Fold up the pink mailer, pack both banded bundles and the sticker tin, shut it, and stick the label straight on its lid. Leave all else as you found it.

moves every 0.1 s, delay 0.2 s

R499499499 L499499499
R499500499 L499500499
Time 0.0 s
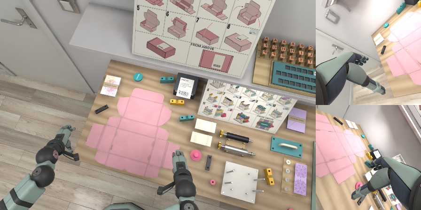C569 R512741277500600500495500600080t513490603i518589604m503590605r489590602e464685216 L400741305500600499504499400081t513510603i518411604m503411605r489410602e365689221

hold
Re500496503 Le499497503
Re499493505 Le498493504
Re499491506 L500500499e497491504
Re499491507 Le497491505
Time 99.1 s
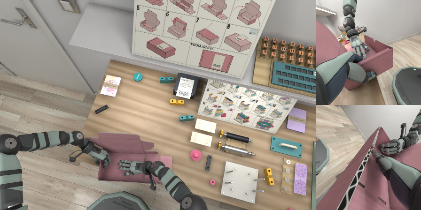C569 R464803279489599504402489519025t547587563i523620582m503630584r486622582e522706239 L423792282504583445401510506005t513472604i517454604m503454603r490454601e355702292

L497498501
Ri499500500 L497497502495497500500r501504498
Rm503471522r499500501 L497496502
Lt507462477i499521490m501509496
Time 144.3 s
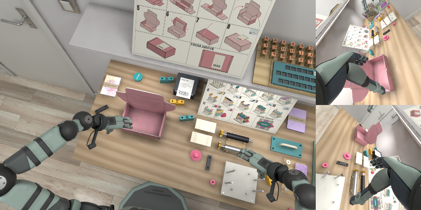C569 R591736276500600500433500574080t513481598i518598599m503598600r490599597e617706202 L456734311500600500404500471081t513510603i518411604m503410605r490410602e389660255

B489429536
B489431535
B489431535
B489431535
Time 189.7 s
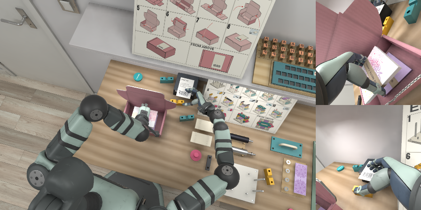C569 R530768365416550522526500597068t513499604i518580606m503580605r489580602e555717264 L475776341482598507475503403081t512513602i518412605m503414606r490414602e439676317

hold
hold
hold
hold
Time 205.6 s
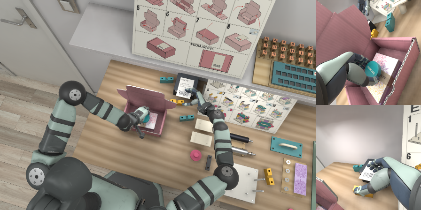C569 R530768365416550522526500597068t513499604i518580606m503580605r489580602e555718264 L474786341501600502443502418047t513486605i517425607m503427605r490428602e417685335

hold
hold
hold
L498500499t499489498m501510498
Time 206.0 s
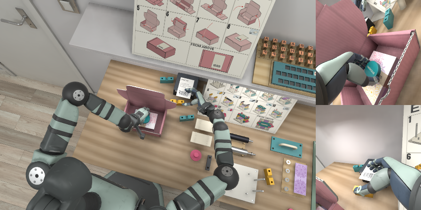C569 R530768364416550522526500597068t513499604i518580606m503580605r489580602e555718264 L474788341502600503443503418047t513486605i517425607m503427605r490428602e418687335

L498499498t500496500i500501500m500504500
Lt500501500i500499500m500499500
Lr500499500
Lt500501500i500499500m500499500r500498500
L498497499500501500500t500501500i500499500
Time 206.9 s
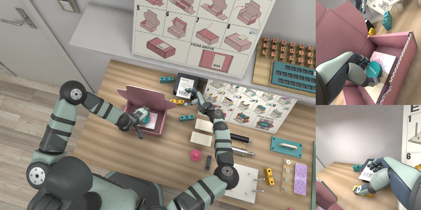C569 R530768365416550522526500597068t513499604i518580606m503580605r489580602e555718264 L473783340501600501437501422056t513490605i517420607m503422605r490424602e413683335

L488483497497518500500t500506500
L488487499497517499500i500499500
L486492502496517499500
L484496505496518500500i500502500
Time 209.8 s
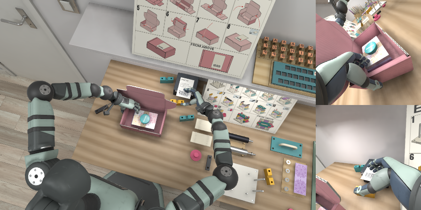C569 R526767365416550522526500597068t513499604i518580606m503580605r489580602e554717265 L455789352501599485400501501063t513500605i517422605m504427603r490422602e383694340

R483497493 Lm496486504
R490499481 Li501500500m496486503
R495499474 Lm496485503
R493499473 Lm495485502
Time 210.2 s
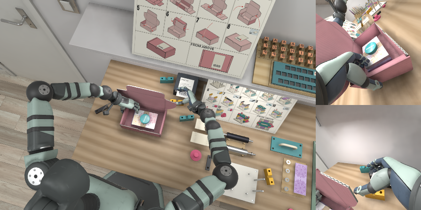C569 R518765363417550522526500597068t513499604i518580606m503580605r489580602e556716263 L454789352501599485400501501063t513500605i517422605m504426605r490422602e382694340

R489499475 Lm495484502
R484499477t500496500 Lm495483502
R478498485t501494500
R474497493t501492500e501502497 Lm496482502
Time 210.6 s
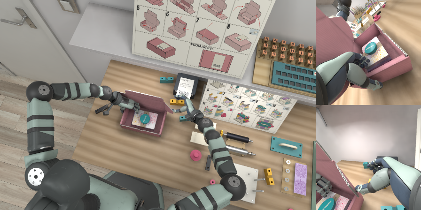C569 R513765352417550523526500597062t512505605i518580606m503580605r489580602e560714254 L454789352501599485400501501063t513500605i518422605m503426605r490422602e382694340

R473496503t502493499 Lm496482501
R474495511t502494499 Lm496481501
R474495516t503496499
R477496516 Lm496481501
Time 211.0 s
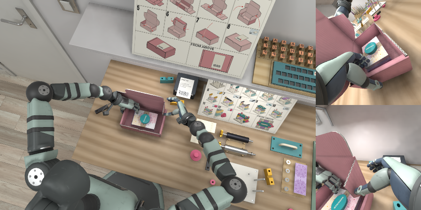C569 R503763352416550522526500597070t511497604i518580606m503580605r489580602e559714256 L454789352501599485400501501064t513500605i518422605m503425605r490422602e382694340

R485497511t504500500
Lm495481501
Rt503503501 Lm495481501
Rt502504501
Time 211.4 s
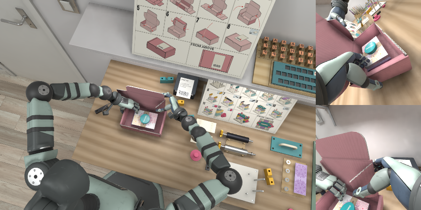C569 R496761356416550522525500597072t512495604i518580606m503580605r489580602e557714261 L454789352501599485400501501064t513500605i518422605m504424604r490422602e382694340

hold
Rt502504501 Lm495480500
Rt500502500i500498500m500497500r500497500
Rt500501500i500495500m500494500r500493500
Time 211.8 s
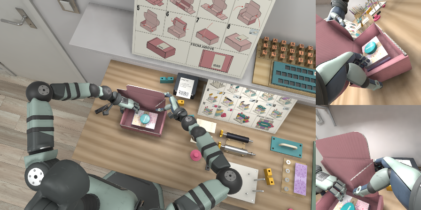C569 R496761356416550522526500597070t513497604i518580606m503580605r489580602e557714261 L454789352501599485400501501064t513500605i518422605m504424604r490422602e382694340

Rt499500500i500492500m500491500r500490500
Ri500490500m500489500r500489500
Ri500489500m500489500r500489500
Ri500489500m500488500r500489500
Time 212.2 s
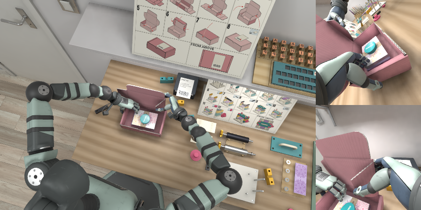C569 R496761356416550522526500597062t512497604i518572606m503571605r490571602e557714261 L454789352501599485400501501065t513500605i518422605m504423604r490422602e382694340

Ri500489500m500488500r500488500
Ri500489500m500488500r500488500
Ri500491500m500495500r500493500
Ri500494500m500495500r500496500 Lm495482501
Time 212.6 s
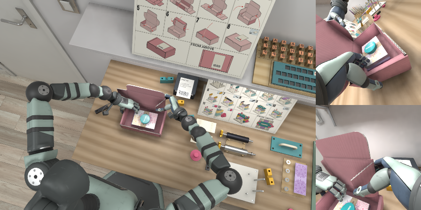C569 R496761356416550522526500597049t512496604i518559606m503557606r489557602e557714261 L454789352501599485400501501065t513500605i518422605m504423604r490422602e382694340

Rt501504500i500498499m500499499r500495500
Rt501509501i500497498m500498499
Rt501510501i500497499m500498499
Rr500497500
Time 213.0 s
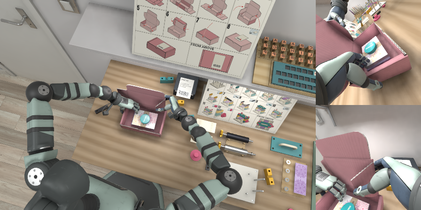C569 R496761356416550522526500597042t513498604i518553605m503553605r489551602e557714261 L454789352501599485400501501065t513500605i518422605m504423604r490422602e382694340

Ri500498500
Rt500505500i500497499m500498500
Rt500507500i500496499m500498500
Rt500508500i500496499m500497500r500498499
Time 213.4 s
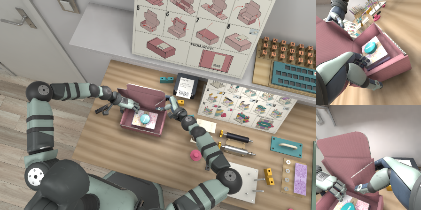C569 R496761356416550522526500597034t513504605i518551604m503551604r489549602e557714261 L454789352501599485400501501065t513500605i518422605m504423604r490422602e382694340

Rt500509500i500495499m500496500r500497499 Lm495483502
Rt501511499i500493498m500495499
Rt501513498i499490498m500493499
Rt501514498i499488498m500491499r501497499
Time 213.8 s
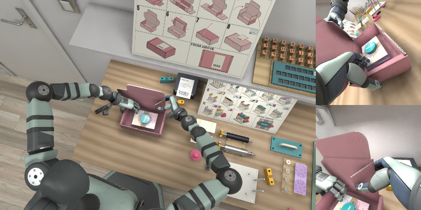C569 R496761356416550522526500597025t512510605i518547604m503547605r489547602e557714261 L454789352501599485400501501064t513500605i518422605m504424604r490422602e382694340

Rt501513498i499488498m500491498r500499500
R501502502t501513498i499488497m501491498 Lm494482501
R501503503t501513498i499489496m501491498
Rt501513497r500499500
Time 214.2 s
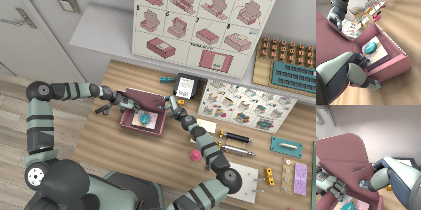C569 R496761356416550522526500597006t513520604i517538604m503539604r490545601e556714261 L454789352501599485400501501064t513500605i518422605m503424604r490422602e382694340

Rt500511498i500494497m500496499
Rt500510498i499496498
Rt499507499i499497499m500498499
Rt500504499i500498499m500499499
R501502501t500501500i500499500m500499500 Lm495483502
R502502501t500499500i501500500m501500500r500501500
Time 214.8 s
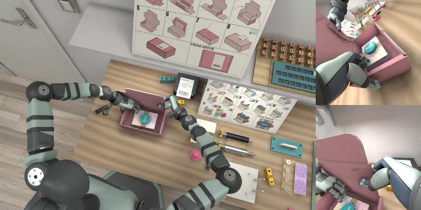C569 R497761356416550522526500597004t513520604i517536603m503537605r490544601e556714262 L454789352501599485400501501064t513500605i518422605m503424604r490422602e382694340

R503501501i500501501m500501500
R505500499r500502500
R511499495t500500499i500501500m500501499r500502500
R518497491t500497499i500503500m500504499r500505500
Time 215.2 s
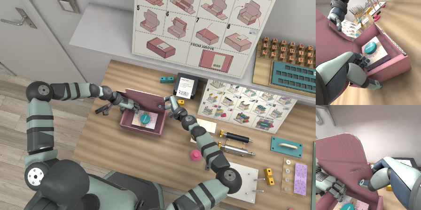C569 R497761356416550522526500597008t514517604i518538604m504539605r490545601e557714261 L454789352501599485400501501064t513500605i518422605m503424604r490422602e382694340

R522496490t500495499i501512500m500512499r500509500 Lm496483502
R523496490t499492500i501520499m500518500r500512501
R526495491t499491500i500530497m500521500r500513501
R524494494t499491501i499527498m500516501r500513501 Lm496482501
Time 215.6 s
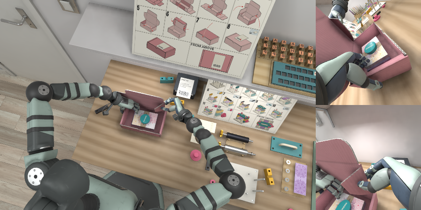C569 R504760352416550522526500597018t513513604i518543605m503546604r490551601e560712255 L454789352501599485400501501064t513500605i518422605m503424604r490422602e382694340

R514497498t500491501i499516501m500514501r500512500
Rt500490500i499508502m500512500r500512500
Rt500489500i500506502m500512500r500512500
Rt500489499i500508501m500512500r500512500
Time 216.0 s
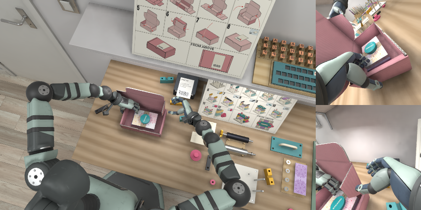C569 R511758349416550522526500597054t512502605i518572604m503567605r489567602e561711251 L454789352501599485400501501064t513500605i518422605m503424604r490422602e382694340

Rt500489497i500510500m500512500r500512500
Ri500508500m500509500r500509500
R501501501t500497499 L497515499
R503502496504498498500 L497506498
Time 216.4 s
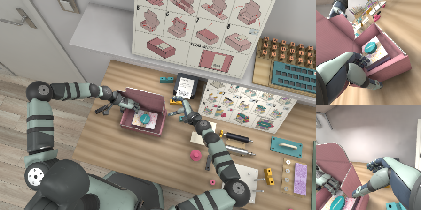C569 R511758349416550522526500597080t513489603i518582605m503581605r489582603e561711251 L454789352501599485400501501064t513500605i518422605m503424604r490422602e382694340

R506503490509496495500t500502501 L497494497
R508504486509492491500t500502501 L497481495m496485501
R508503484506489489500t500503501 L497468491m499498500
R506501484504487488500t500503501 L491463487499498501500m503511500e483478490
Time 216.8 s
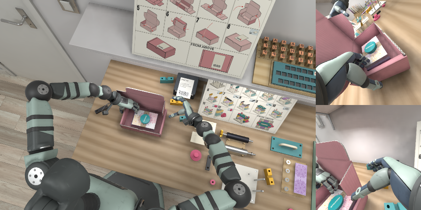C569 R513759347418553523522491597080t512488603i518585605m503585605r489585603e562711247 L453787352498599484400498500072t513500605i518422605m500409606r490422602e381690339

R505503485503486487500t500503501 L486466487497496499500m504513500
R505504487502486486500t500503501 L482477493495491496500m503511500
R505505488502486486500t500503501 L480489501492487494500
R505505488503486487500e500493502 L479496505491486493500
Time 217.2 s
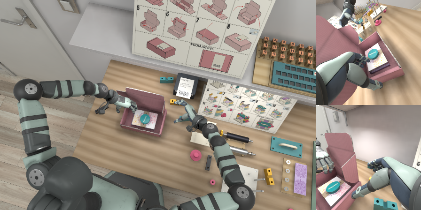C569 R516761341426566511500484599080t513491604i518585605m503585605r489585603e563707247 L450773347499598481400498496067t513500605i518422605m503418606r490422602e371683335

R505504487503486487500 L479497505491486492500
R503505486503487487500 L480497503492485492500
R500504486504487487500 L480496503492485492500
R497505486504486488500 L480496504492485493500
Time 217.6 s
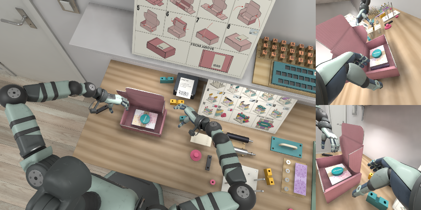C569 R519763335439579500477483596078t513494605i518585605m503585605r489585603e562703247 L441771349514594470403506475066t513500605i518422605m503421606r490422602e357688330

R495505486504486488500 L480497504491486493500
R493505486505487487500 L480497504491486492500
R492505486505487487500 L480497504492485492500
R492504486505487488500 L480497503492485493500
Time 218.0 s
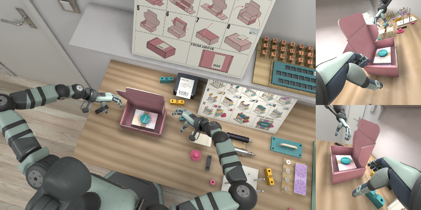C569 R518766330455589494456483588078t513494605i518585605m503585605r489585603e562698248 L434769351531588463412511453066t513500605i518422605m503421606r490422602e345694323

R492505485505487488500 L481497505491485493500
R492505486505487488500 L485497509491485492500
R491506486505486488500 L490499514492485492500
R490506487505486488500 L496500519492486493500
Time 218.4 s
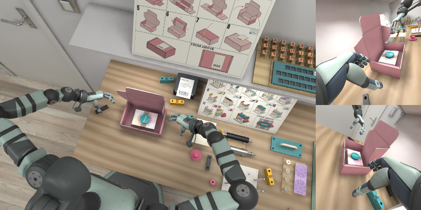C569 R515768324473596494437487577078t513494605i518585605m503585605r489585603e561694249 L426768354549578461426513434066t513500605i518422605m503421606r490422602e336701315

R486506488504487488500 L501501523492486493500
R473508493504489490500e492496518 L504501526492485492500
R459510500503491492500e487499530 L504502527491485492500
R457517507500493495500 L508501533491485492500
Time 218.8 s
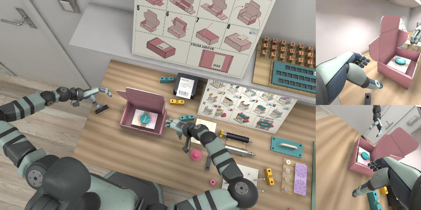C569 R510771319491600497422495562078t513494605i518585605m503585605r489585603e558690253 L426768363564568464444511418066t513500605i518422605m503421606r490422602e337703317

R464524512497495497500 L514501538492485493500
R478530513493497500500 L520501543492485493500
R492531511490499502500 L522501544493486493500
R500528507490500503500 L516500529495491495500
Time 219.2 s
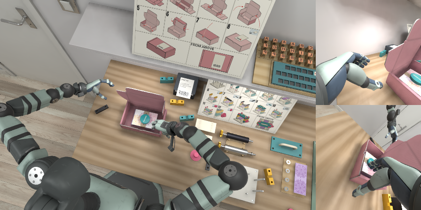C569 R494779324499600494416502554078t513494605i518585605m503585605r489585603e550693270 L431768378578556472464504407066t513500605i518422605m503421606r490422602e346704326

R501523502492500503500 L507498510498496498500
R501515498494500501500 L501498500
Rm498503501 L499500499
Rm498503501
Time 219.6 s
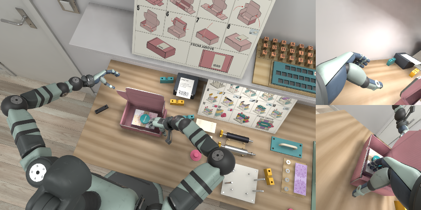C569 R493787327493598484415503553077t513494605i518585605m505582604r490584602e547698275 L437768388584550477474500403066t513500605i518422605m503421606r490422602e352706330

Rm498504501r500501500
Rm497505502
Rr499501500
Rm496506502
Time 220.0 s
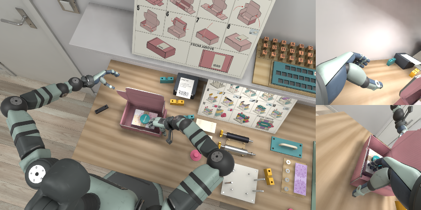C569 R493788327492598484415502553077t513494605i518585605m505582604r490584602e547699275 L436768388584550478474500403066t513500605i518422605m503421606r490422602e352706330

hold
Rm496507502
Rm496508502r499502500 L501500502
hold
Rm496509502
Rm495509502
